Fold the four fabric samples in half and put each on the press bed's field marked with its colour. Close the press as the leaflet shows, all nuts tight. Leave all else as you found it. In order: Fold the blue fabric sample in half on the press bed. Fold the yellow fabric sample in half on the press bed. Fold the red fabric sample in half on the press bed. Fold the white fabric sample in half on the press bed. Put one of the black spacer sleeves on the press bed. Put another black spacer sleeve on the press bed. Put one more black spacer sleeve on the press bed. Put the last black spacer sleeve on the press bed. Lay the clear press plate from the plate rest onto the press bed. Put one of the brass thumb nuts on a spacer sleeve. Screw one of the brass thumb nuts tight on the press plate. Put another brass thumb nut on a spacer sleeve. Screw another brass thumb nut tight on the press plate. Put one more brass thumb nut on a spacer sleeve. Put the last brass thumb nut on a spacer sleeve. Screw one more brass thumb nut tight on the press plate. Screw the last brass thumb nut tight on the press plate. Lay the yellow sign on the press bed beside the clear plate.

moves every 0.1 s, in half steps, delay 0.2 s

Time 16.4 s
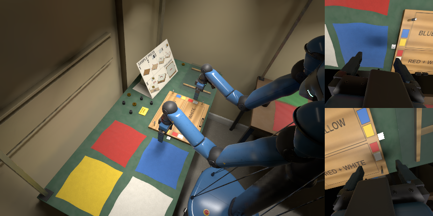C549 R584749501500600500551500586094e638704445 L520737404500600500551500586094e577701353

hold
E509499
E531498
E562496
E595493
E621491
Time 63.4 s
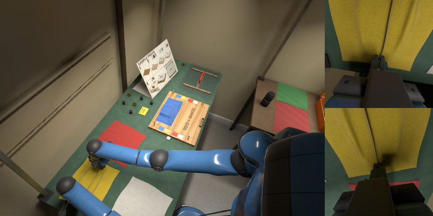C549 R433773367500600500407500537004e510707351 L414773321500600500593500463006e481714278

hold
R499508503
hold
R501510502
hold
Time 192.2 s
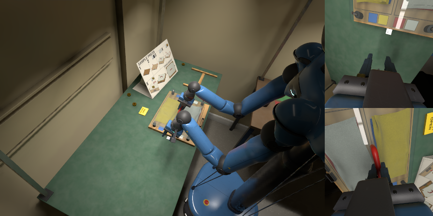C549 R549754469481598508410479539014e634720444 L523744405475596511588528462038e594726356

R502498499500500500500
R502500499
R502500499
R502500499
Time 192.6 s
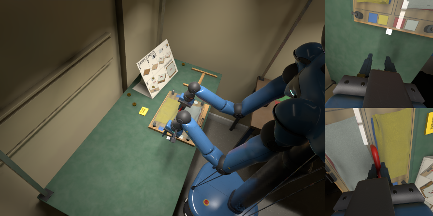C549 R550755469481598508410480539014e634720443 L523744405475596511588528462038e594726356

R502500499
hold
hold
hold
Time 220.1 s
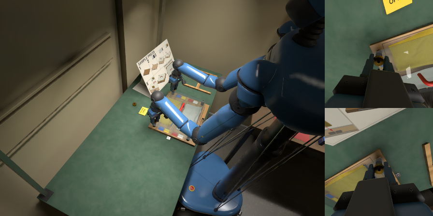C549 R540757520500600500569500572029e608700479 L505757441500600500580500559029e564711388

hold
L502498499
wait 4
R502500499
R502502499 L502502499
hold
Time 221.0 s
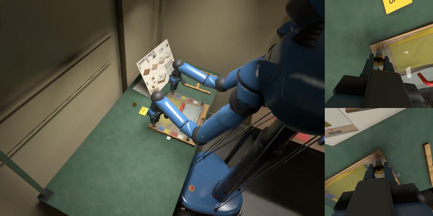C549 R540758520500600500569500572029e608700479 L505757441500600500580500559029e564711388

R500502500 L500502500
R500504500 L500504500
hold
R500502500 L501502502
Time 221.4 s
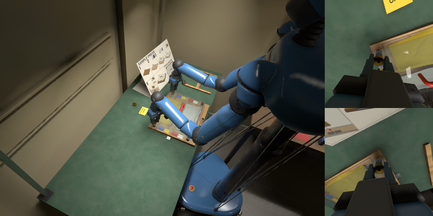C549 R540758520500600500569500572029e608700479 L505758441500600500580500559029e564711388

R502502499 L501504502
R502502499 L502504499
R500504500 L502504499
R502504499
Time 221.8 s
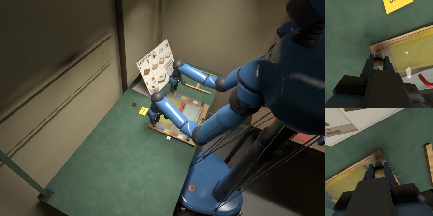C549 R540759520500600500569500572029e608700479 L505759441500600500580500559029e564711388

R500498500 L500498500
R502498499 L502498499
hold
hold
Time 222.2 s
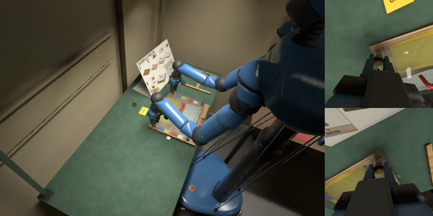C549 R540759520500600500569500572029e608700479 L505759441500600500580500559029e564711387

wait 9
R502498499500504500500
R502498499500516500500
R502498499500526500500
R502498499500530500500
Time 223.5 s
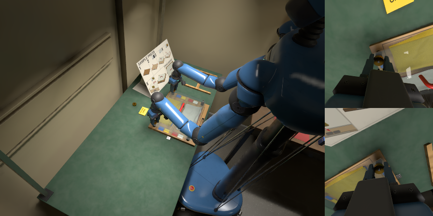C549 R540759520500600500573500569029e608700479 L505759441500600500580500559029e564711387

R502498499500530500500
R502498499500530500500
R502498499500530500500
R502498499500530500500
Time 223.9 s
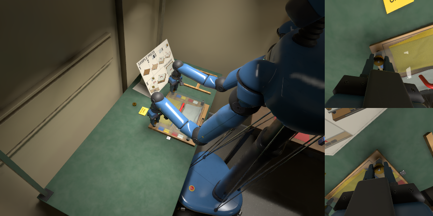C549 R540759520500600500587500550029e608700479 L505759441500600500580500559029e564711387

R500498497500530500500
R500498497500530500500
R500498497500530500500
R502498499500530500500
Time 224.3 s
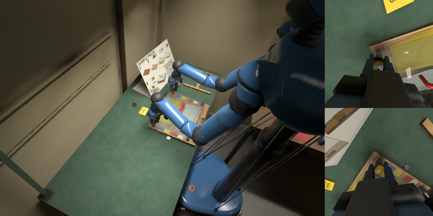C549 R540759520500600500595500531029e608700479 L505759441500600500580500559029e564711387

R502498499500528500500
R502498499500528500500
R502498499500530500500
R502498499500530500500
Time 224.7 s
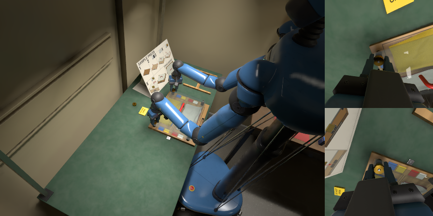C549 R540759520500600500600500507029e609700479 L505759441500600500580500559029e564711387

R502498499500530500500
R502498499500530500500
R502498499500526500500
R502498499500514500500
